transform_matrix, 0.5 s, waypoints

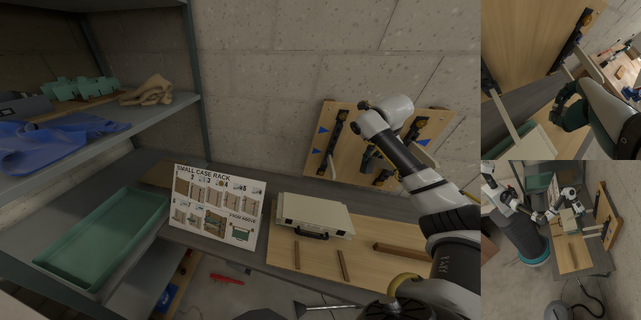R 371 -676 355, 12 8 -99, -13 -99 -9, 29, tips 16 25 124, 24 69 125, 7 69 125, -10 43 56, -22 42 51. Base. Head -21 35. Camera 79 -38 707, 76 -28 -59, -35 -94 0
matrix: 0.984 -0.131 0.124 0.371 -0.141 -0.987 0.076 -0.676 0.113 -0.092 -0.989 0.355; gripper: 0.029; thumb: 0.016 0.025 0.124; index: 0.024 0.069 0.125; middle: 0.007 0.069 0.125; ring: -0.010 0.043 0.056; little: -0.022 0.042 0.051
base: 0.000 0.000 0.000
head: -0.360 0.620

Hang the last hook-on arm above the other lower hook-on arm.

matrix: 0.984 -0.131 0.124 0.369 -0.141 -0.987 0.076 -0.677 0.113 -0.092 -0.989 0.356; gripper: 0.015; thumb: 0.021 0.064 0.107; index: 0.021 0.049 0.119; middle: 0.006 0.050 0.116; little: -0.021 0.041 0.052
base: 0.057 0.049 0.133
head: -0.362 0.620
